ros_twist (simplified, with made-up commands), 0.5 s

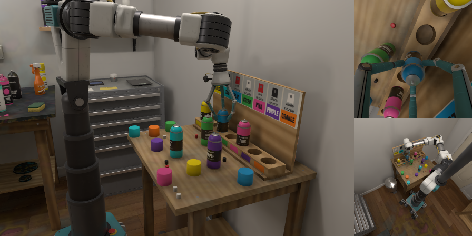R 562 -271 958, 1 -14 -99, 95 -30 5, 46, tips 0 -28 198, 24 16 199, -27 15 200. Base. Camera -272 -1122 1364, 54 78 -33, 82 -57 1

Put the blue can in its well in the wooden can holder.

twist: {linear: {x: -0.001, y: 0.002, z: -0.001}, angular: {x: 0.00, y: 0.00, z: 0.00}}
gripper: {position: 0.036}
thumb: {thumb_x: 0.000, thumb_y: -0.039, thumb_z: 0.010}
index: {index_x: 0.053, index_y: 0.025, index_z: 0.020}
middle: {middle_x: -0.056, middle_y: 0.031, middle_z: 0.022}
cmd_vel: {linear: {x: 0.000, y: 0.000}, angular: {z: 0.000}}
